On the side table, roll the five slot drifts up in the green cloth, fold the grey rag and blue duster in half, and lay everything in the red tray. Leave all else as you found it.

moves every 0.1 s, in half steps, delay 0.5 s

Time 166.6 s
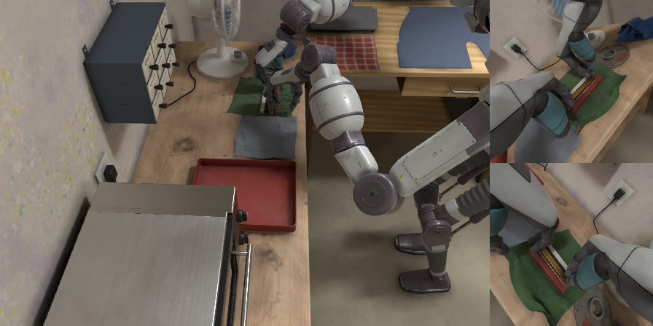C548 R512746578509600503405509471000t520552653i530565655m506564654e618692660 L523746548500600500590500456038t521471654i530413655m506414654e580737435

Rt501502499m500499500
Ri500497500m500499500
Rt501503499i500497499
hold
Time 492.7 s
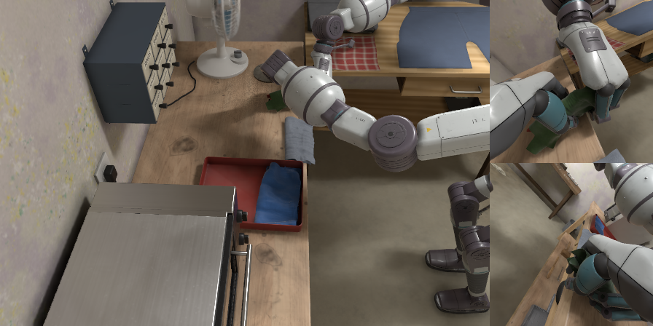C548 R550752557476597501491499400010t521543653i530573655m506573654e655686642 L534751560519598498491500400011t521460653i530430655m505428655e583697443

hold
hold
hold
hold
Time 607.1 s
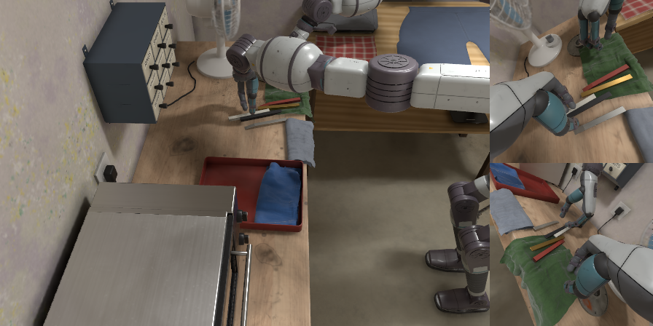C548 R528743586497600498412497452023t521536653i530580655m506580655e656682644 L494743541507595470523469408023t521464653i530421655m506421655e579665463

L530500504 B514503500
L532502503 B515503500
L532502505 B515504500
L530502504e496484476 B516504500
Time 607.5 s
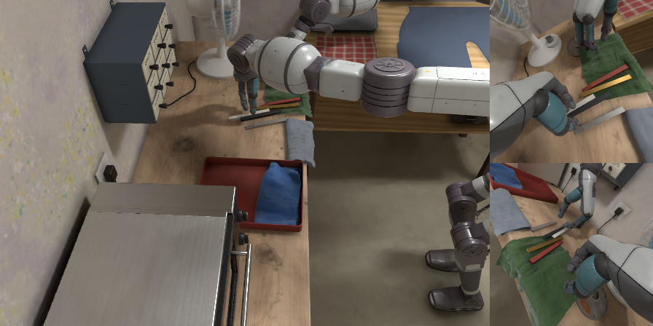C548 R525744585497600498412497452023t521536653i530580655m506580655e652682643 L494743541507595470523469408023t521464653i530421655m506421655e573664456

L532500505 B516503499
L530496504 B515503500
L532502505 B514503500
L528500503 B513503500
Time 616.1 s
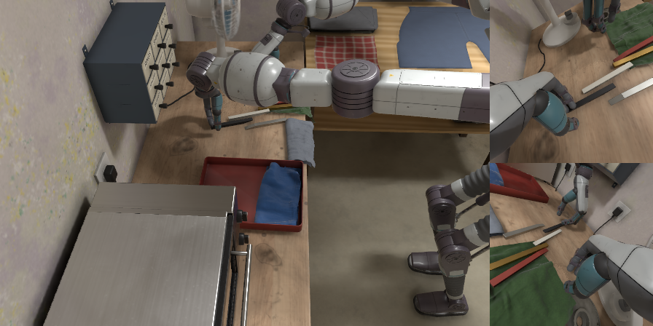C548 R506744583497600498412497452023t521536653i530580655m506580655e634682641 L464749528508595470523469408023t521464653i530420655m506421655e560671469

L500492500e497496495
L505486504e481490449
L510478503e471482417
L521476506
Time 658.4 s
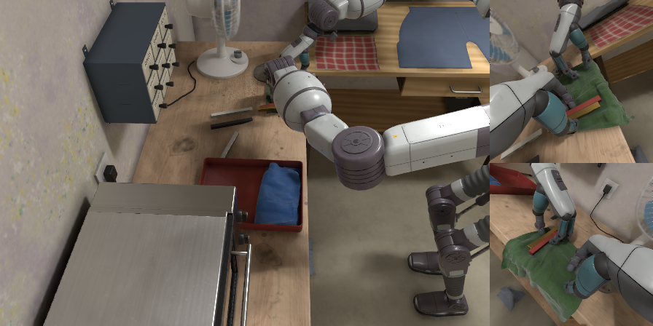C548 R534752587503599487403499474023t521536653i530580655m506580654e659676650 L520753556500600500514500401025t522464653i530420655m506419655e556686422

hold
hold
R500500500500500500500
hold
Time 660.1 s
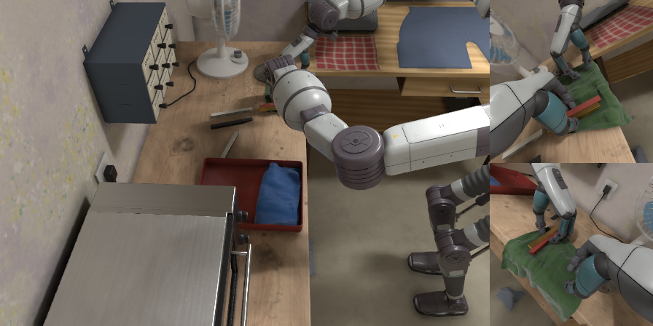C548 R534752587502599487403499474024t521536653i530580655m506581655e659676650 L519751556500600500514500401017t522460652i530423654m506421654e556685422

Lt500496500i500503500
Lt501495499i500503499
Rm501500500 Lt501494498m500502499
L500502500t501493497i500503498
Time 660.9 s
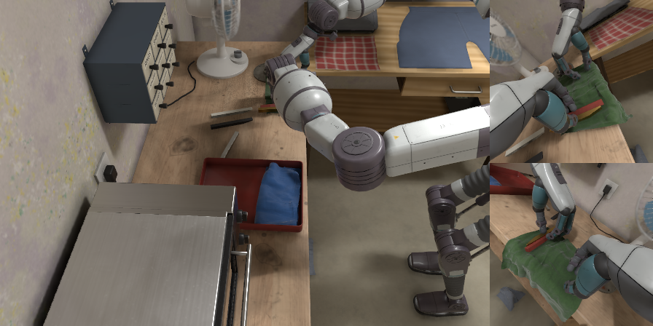C548 R534752587502599487403499474024t521536653i530580655m505581655e659676650 L520750555500600500514500401009t522455652i530429653m506424654e556685420

Lt500505502i500495502m500498501
Lm500498501
Li500498501
Lt500501500
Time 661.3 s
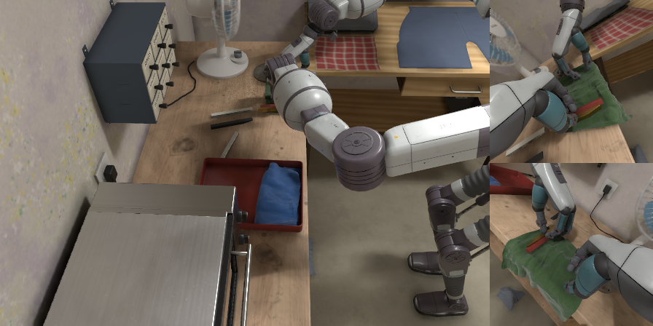C548 R534752587502599487403499474024t521536653i530580655m506581654e659676650 L520750555500600500514500401004t522452650i530431652m506425653e556685420

R500500500 Lt500498500i500502500m500502500
Li500503500
Lt500499500i500502500
hold
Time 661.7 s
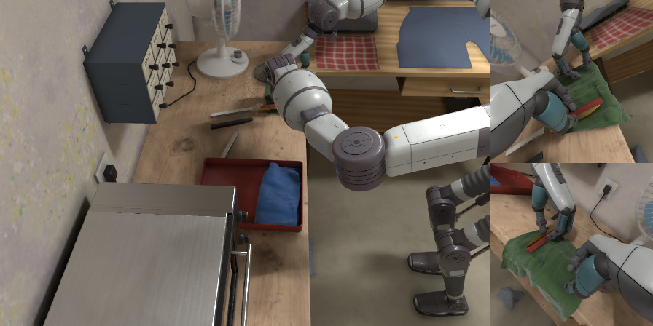C548 R534752587502599487403499474023t521536653i530580655m506580654e659676650 L520750555500600500514500401011t522456652i530427654m506423654e556685420

hold
hold
hold
hold
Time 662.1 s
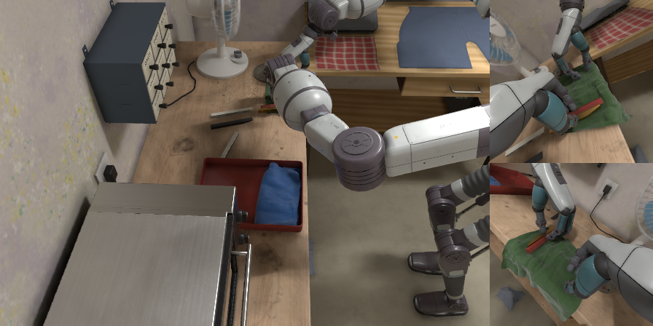C548 R534752587502599487403499474023t521536653i530580655m506580654e659676650 L520750555500600500514500401010t522456652i530428654m506424654e556685420

hold
Lt500498499i500501499
Lt500497499i500502499
Lt500496499m500502499
Lt500495498i500502499
Lt500494498i500503499
R500502500 Lt500493498m500502499
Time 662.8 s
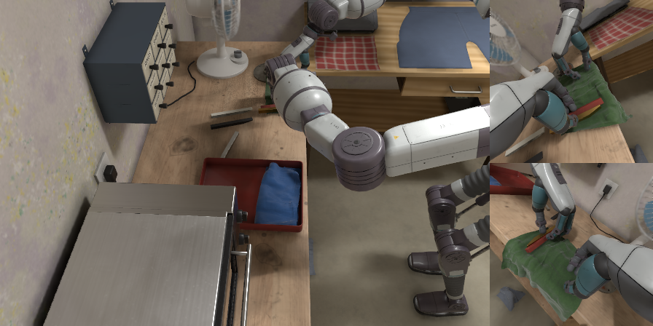C548 R534752587502599487403499474023t521536653i530580655m506580654e659676650 L520750555500600500514500401010t522456652i530428654m506425654e556685420

R500504500 Lt500492498i500503499m500503499
R500506500 Li500503499
R500508500 Lt501495499i500501500
Lt500499500i500498501m500500501
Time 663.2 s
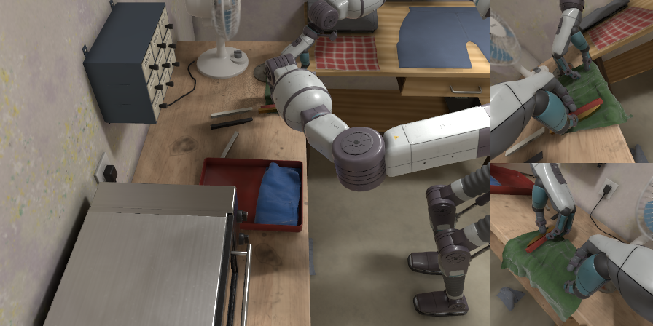C548 R534752587502599487403499474023t521536653i530580655m506580654e659676650 L520750555500600500514500401009t522456652i530430653m506425654e556685420

Rm500501501 Li500498501m500499500
Lt500499499i500499500m500499500
Rm500502501 Lt500497499i500501500m500499500
Lt501496499i500501500m500501500
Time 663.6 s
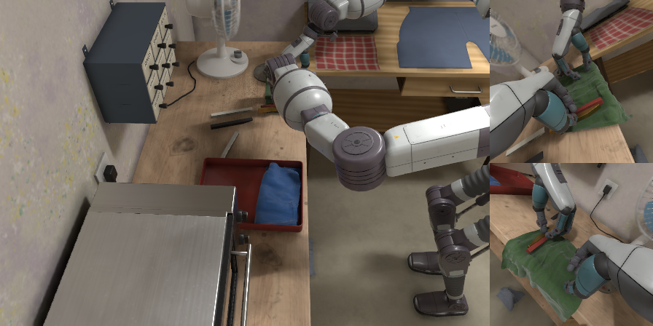C548 R534752587502599487403499474023t521536653i530580655m506579654e659676650 L520750555500600500514500401002t522452651i530433652m506427653e556685420

Lt501495499
hold
Rm500502502 L499506502t500502500i500496501m500496501
L498508501t500513501i500486501m500489501
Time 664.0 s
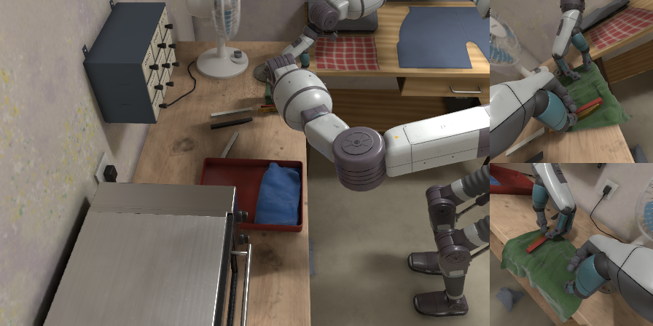C548 R534752587502599487403498474023t521536653i530580655m506579654e659676650 L520750555500600500514500401003t522452651i530432652m506427653e556685420

Rm500503502 L498510501t500520502i500483502m500485501
R500506500 L500510500t500518502i500483501m500487501
L499506502t500513501
L499504502t500505500
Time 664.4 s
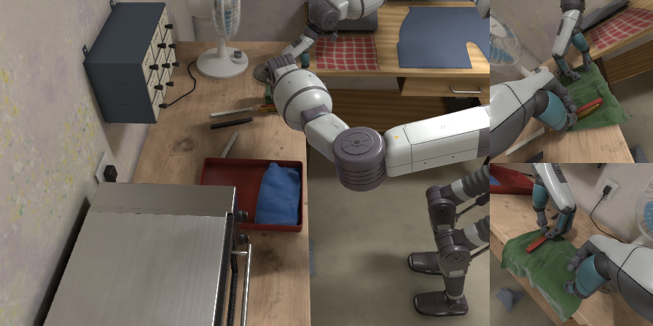C548 R534752587502599487403498474023t521536653i530580655m506580654e659676650 L520750555500600500514500401002t522452651i530432653m506427653e556685420

L499506502
Rm499504502 L500506500
L500506500
L500506500
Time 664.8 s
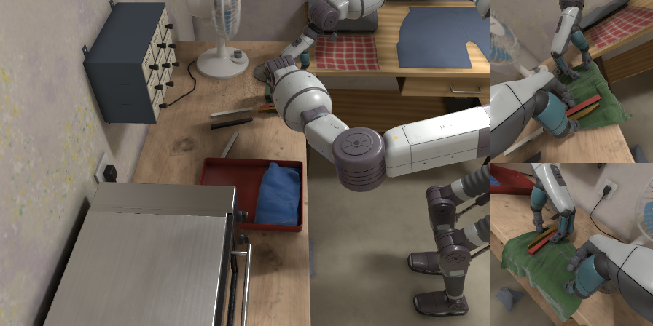C548 R534752587502599487403498474023t521536653i530580655m506579654e659676650 L520751555500600500514500401041t522472653i530412654m506411654e556686421

Lt500499500
Rm500505502
L498500501
hold
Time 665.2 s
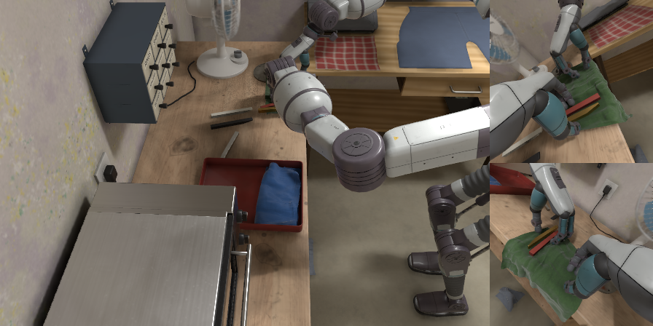C548 R534752587502599487403498474023t521536653i530580655m506579654e659676650 L520752555500600500514500401043t522474653i530411654m506411654e556686421

Rm500505502
L500504500504502501500
L501506498508502500500
R500504500m500505502 L499508498
hold
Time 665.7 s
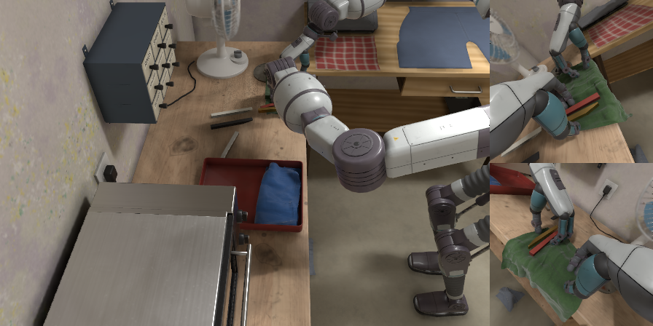C548 R534752587502599487403498474023t521536653i530580655m506580654e659676650 L520753555500600500514500401042t522473653i530411654m506411654e556687421

R499506502
R500508500 L500508500t499501501
R499508498 L499506496
R498506493 L498506491
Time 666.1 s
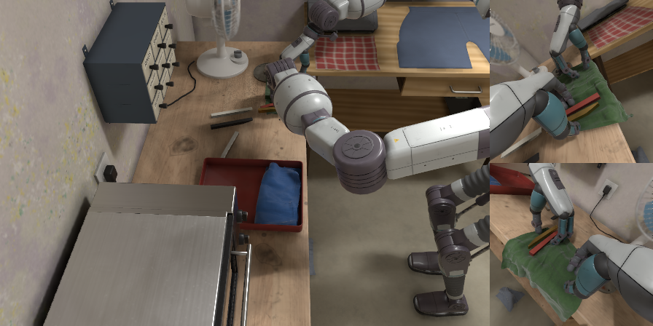C548 R534752587502599487403498474023t521536653i530580655m506580654e659676650 L520753555500600504513504401042t521473653i530411654m506411654e557688419

R498506485 L496508484
R498504479 L496508478
R499504473m500503501 L498508470t500504500
R499504466 L497506466t500506500
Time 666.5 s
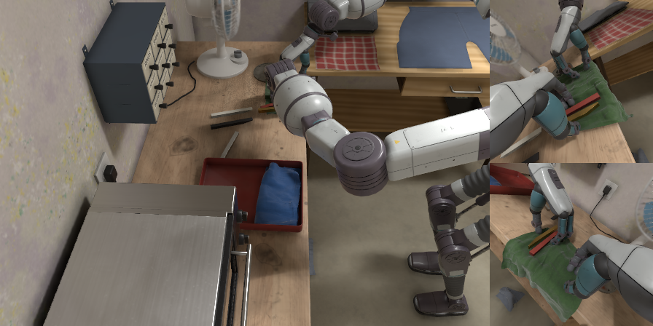C548 R534752587502599487403498474024t521536653i530580655m506581655e659676650 L520753555500600503513503401042t521473653i530411654m506411654e557688419

R498504460m500502501 L496506460t499507501
R497502458m500501501 L497506458
R495502457 L496506455t499506501
R496502455 L496508455
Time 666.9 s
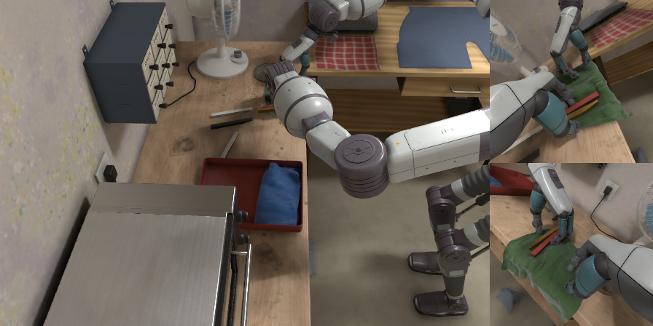C548 R534752584502599487403499475024t521536653i530580655m506582655e658677650 L520753552500600504513504401039t521470653i530411654m506410654e557689415

R496502455m500500501 L496508455
R495502457m501500500 L496508453
R495502457m501500500 L496508453t499505500
R493500457m500500499 L494508455
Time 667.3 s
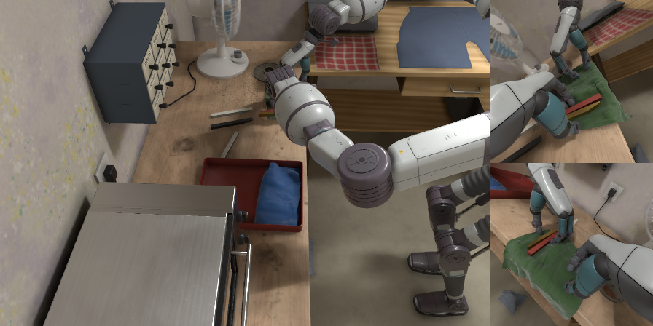C548 R533752577502599487403499475024t521536653i530580655m506582655e655679649 L519753545500600504513504401041t522472653i530411654m506410654e558689410

R491500458m499500500 L492508454
R489500458 L489508456t500506501
R486502459 L485508455t500499500i500501500m500501500
R484504458m500499500 L485508457t500493499i500504499m500502499
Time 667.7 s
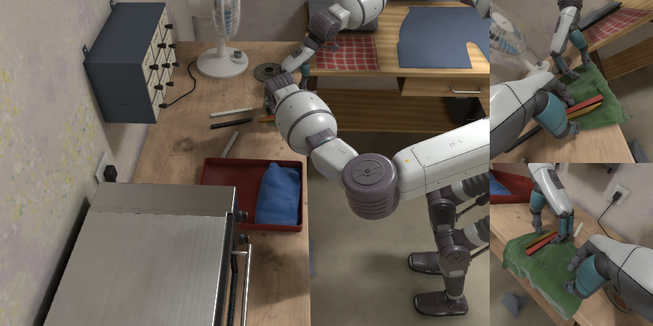C548 R532752567502599487403499475024t521536653i530580655m506581655e649684646 L518753535499600504513504401042t521473653i530411654m506410654e561689400

R483506462 L482508458t500488498i500507499m500504499
R483506462 L482506460
R483502464m500502500 L481506462t498509502i500496501m500499501
R482502466 L481506464t498514503i500493502m500497501
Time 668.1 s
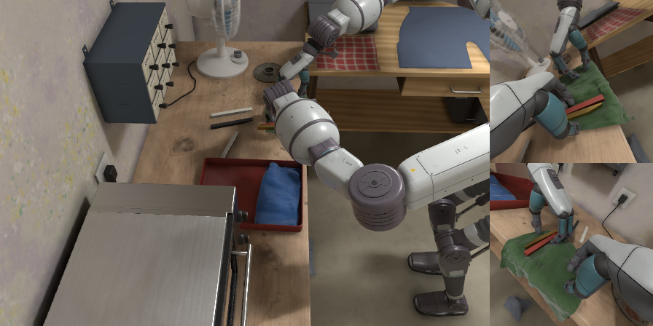C548 R531752558503599487403499474024t521536653i530580655m506581655e644688643 L516753527500600504513504401043t522473653i530411654m506410654e563690393

R483502471m500503501 L484506469t498517503
R484502475 L485508471t498514501i500499500
R487502478 L486510475t498513501
R491504481 L489510478
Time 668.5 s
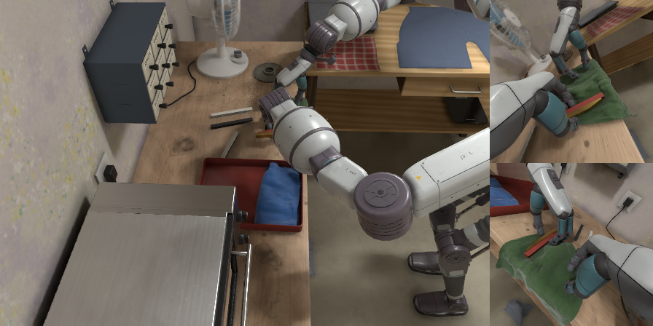C548 R527752550503599487403499475022t521536653i530580655m506578654e638692639 L513753519500600504513504401026t523461651i530416653m506414653e565690388

R491504487 L492508483t498508501
R492504490 L493508488
Lt498505500
L497508495
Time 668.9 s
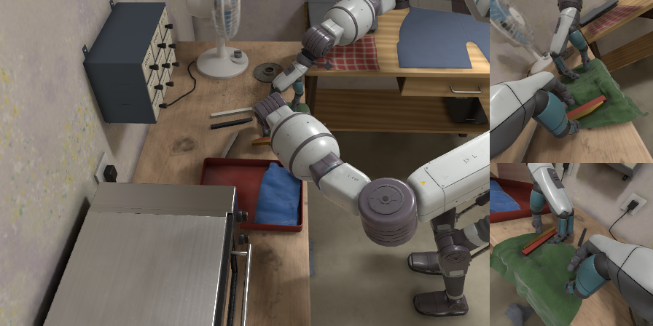C548 R524752544503599487403499474023t521536653i530580655m506580654e633695636 L510753513500600504513504401042t522473653i530410655m506411654e566690385

Lt498503500
Lt498502500
Rm501503501
Rm501503502 Lt498501500
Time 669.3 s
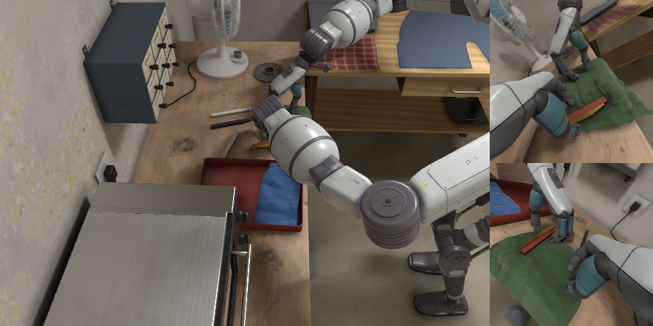C548 R522752542502599487403499474023t521536653i530580655m506580654e631696635 L508753510500600503513503401046t522477654i530411654m506411654e566690384

Lt497500500
hold
Lt497499500
Rm499503501
Lt498499501
Lt498498500
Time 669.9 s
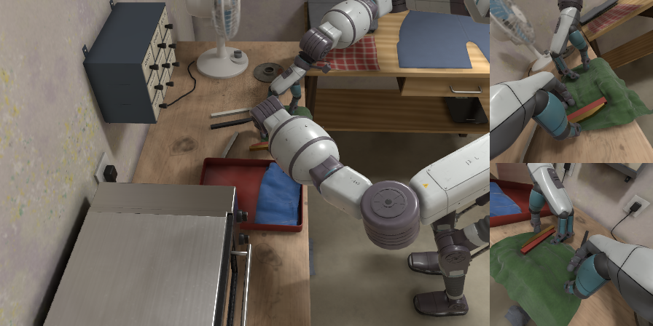C548 R522752542502599487403499475023t521536653i530580655m507580654e631696635 L508753510500600503513503401046t522476653i530411654m506411654e566690384

Lt498498500
L498504499t500496500i500503500m500503500
L496496499t500494500i500505500m500505500
L492486500t500498500m500505500
L481478501i500505500m500505500
L472476503504500501500t500496499i500501500m500501500
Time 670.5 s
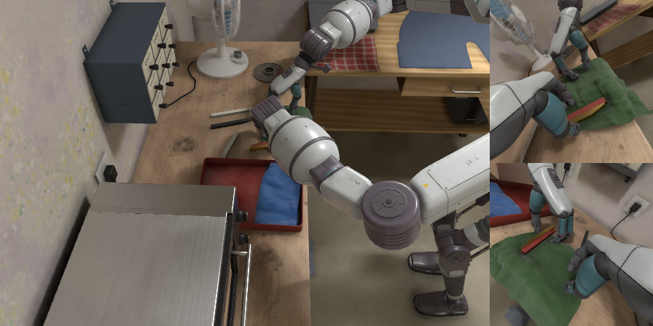C548 R522752542502599487403499474023t521536653i530580655m506580654e631696635 L508753509500600503513503401044t521475654i530411654m506411654e566690384

L465484505508502500500t501490498i500504499m500501499
Rm500504501 L464492505512504501500t500498500i500501500m500501500
L459496505514504502500t500498500i500501500
L461500506512502503500t500499500i500501500e498510514
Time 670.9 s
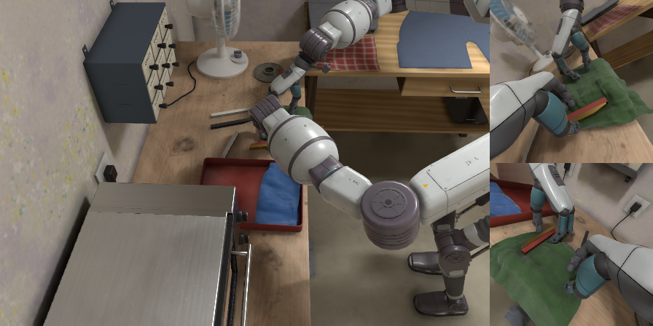C548 R522752542502599487403499474023t521536653i530580655m506580654e631696635 L506750509500600503513504401035t521472654i530416655m506416654e566689384

Rm500503502 L467504506t500500501i500500501
L478508506504500501500t500499500i500501500m500501500
L484508506t500493499i500504499m500503499
L489508503t500499500i500500499m500501500
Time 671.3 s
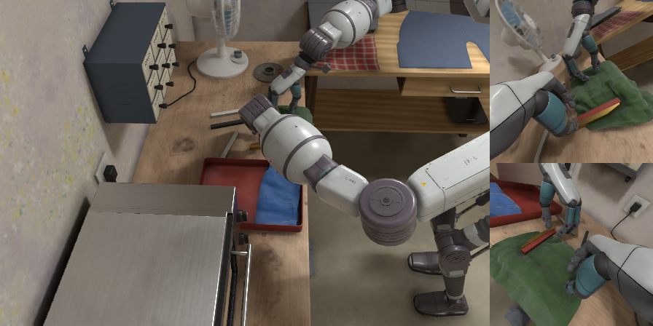C548 R522752542502599487403499474023t521536653i530580655m506580654e631696635 L499748511499599511511511401029t521467653i530418654m506418654e566692387

Li500499500m500499500
L498502499
Rm499503501 Lt500502500
hold
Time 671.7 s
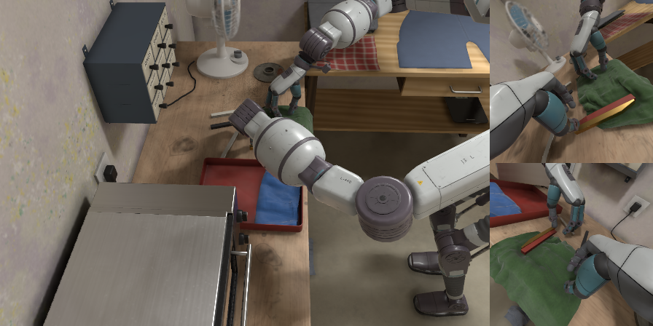C548 R522752542502599487403499474024t521536653i530580655m506581655e631696635 L493749512499599515510515402025t522464653i530420654m506419654e565693391

L501502502502502501500t500497500i500502500m500503500
L503502503506506502500t500498500i500499500m499500500
L505504504510506501500t500494499i500502500m500501500
L504508499512504501500t501489497i500506498m500503499
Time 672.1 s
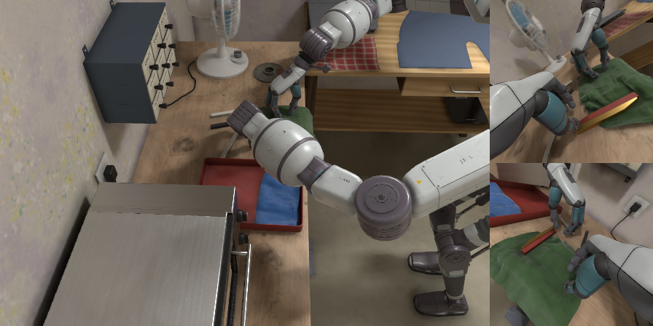C548 R522752542502599487403499474024t521536653i530580655m506581655e631696635 L492749512499599515510515402026t521464653i530419654m506418654e565693391

L504510499512502501500t500499500i500502500m500503500
Rm500502501 L503508497i500499500m500500501
L499504496t500499500i500501500m500501500
L499502489t500503501i500500501m500501500
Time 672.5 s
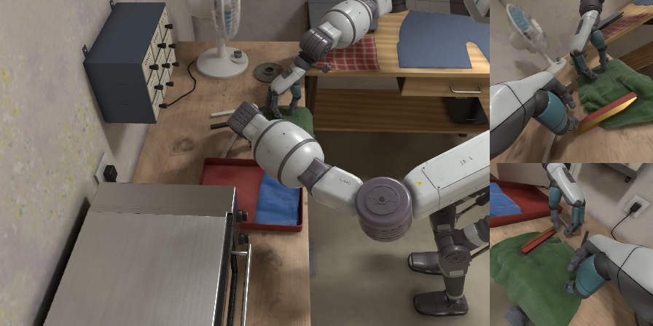C548 R522752541502599487403499474024t521536653i530580655m505581654e631696635 L493749513498598519507519402023t522462653i530419654m505419654e566695391

L501504482t500499500i500500501
Rm500502502 L501502475t500504501
L505502474
L510502478t499505501
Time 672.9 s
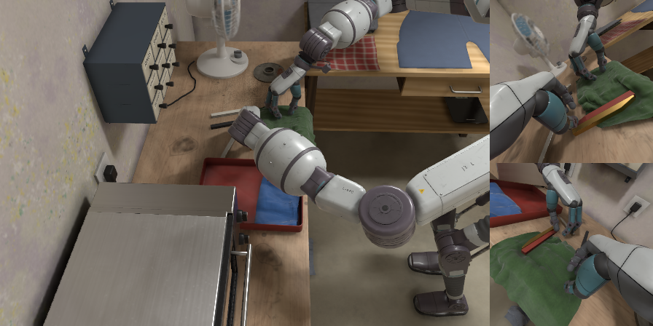C548 R522752541502599487403499474024t521536653i530580655m505581654e631696635 L494750513498597524506524403018t522459653i530422654m506421655e568699389

L517502482e509494475
L523502490e509494475
Rm500502501 L528502497t500504501
L532504505
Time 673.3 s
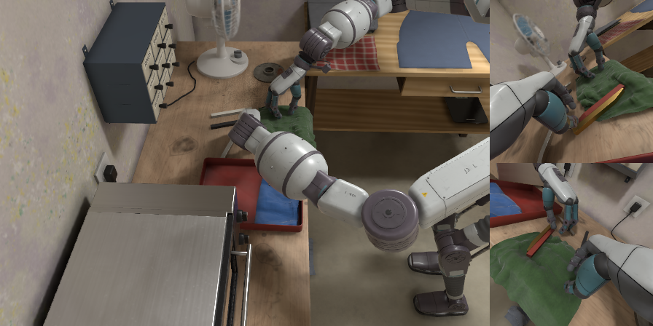C548 R522752542502599487403499474023t521536653i530580655m506580655e631696635 L494750508498597524506524403018t522460653i530422655m506422654e569699386

Rm501502500 L534504511498500499500t501503501
L534504513494500498500t502502500
L532506513490500497500
Rm500502501 L526506511486500498500
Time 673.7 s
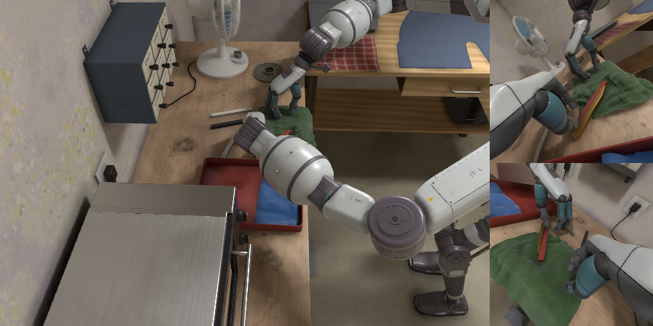C548 R522752542502599487403499474023t521536653i530580655m506580655e631696635 L499750505498597524506524403020t520462653i530422655m506423654e571698380

L518506509482500497500
Rm499502501 L511508507478500496500t502501501e476466520
L506506508480500499500
L502506507484500500500t502500501
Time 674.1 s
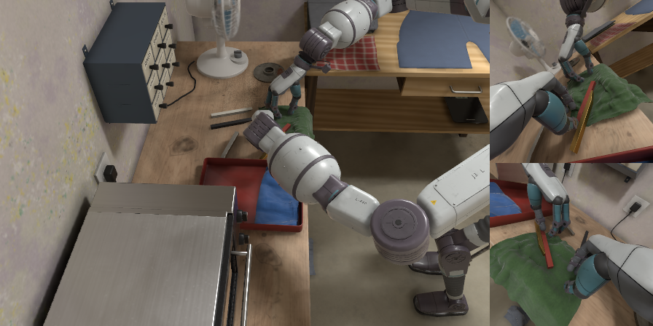C548 R522752542502599487403499474024t521536653i530580655m507581654e631696635 L506750507498598520506520402020t520463653i530422655m506423654e571697379

L501504504490500499500
hold
Lt501499500
L498502499
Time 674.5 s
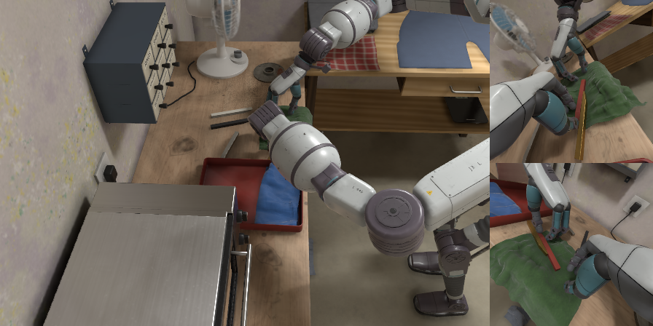C548 R522752542502599487403499474024t521536653i530580655m506581654e631696635 L509751508499600506507506400021t521463654i530422655m506423654e567691382

Lt501499499
R499502502 L499498502t501502499i500498500m500497500
R501496502m500501501 L499490502t500504499
R500488506 L501482502501498498500i500498500m500497500
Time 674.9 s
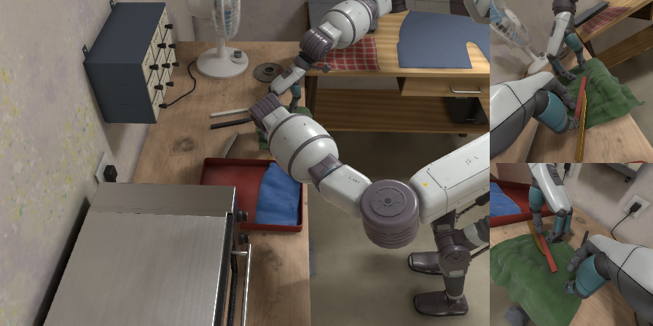C548 R522752542502599487403499474024t521536653i530580655m506581654e631696635 L509752508499600501507501400020t522462654i530422655m506423654e566689384

R503482513 L503478505501492498500t499501500
R505480520502498501500m500499499 L508482510500484500500
R509482529504498501500 L513486514500474500500
R511482536506498502500 L514490516498470499500
R510484540506496500500 L514492516498468499500e499484496
